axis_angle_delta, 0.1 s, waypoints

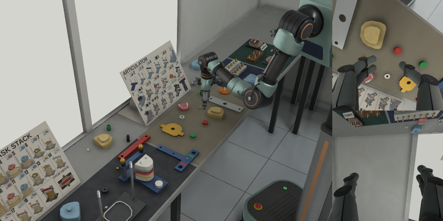R 474 -247 1134, 97 4 -25, -7 99 -12, 126, tips 0 -75 146, 12 74 147, -12 74 147. L 431 324 908, -1 1 -100, -71 70 1, 50, tips 0 34 146, 12 -33 147, -12 -33 147. Base. Camera -721 1423 2019, 65 -48 -59, -60 -80 0

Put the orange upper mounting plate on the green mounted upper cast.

right position: 0.0 0.1 0.0; rotation: -0.67 0.71 0.21 0.5; thumb: 0.0 0.0 0.0
left position: 0.0 0.1 0.0; rotation: -0.39 -0.05 -0.92 0.4; gripper: 5.1; thumb: 0.0 0.0 0.0; index: 0.0 -0.1 0.0; middle: 0.0 -0.1 0.0
base: -0.5 -4.6 -7.7
